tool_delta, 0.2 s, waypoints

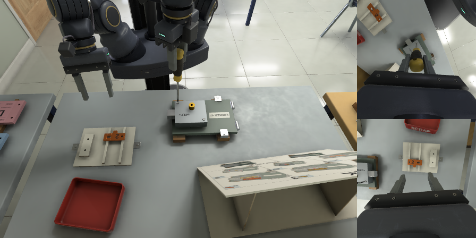R -238 420 389, 6 93 -37, -99 0 -17, 60. L -8 345 435, -2 100 1, 57 0 82, 33. Base. Camera 582, -1 82 58, 100 2 0

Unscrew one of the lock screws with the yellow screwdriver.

R500500500 L502498501497501613490 B501499500
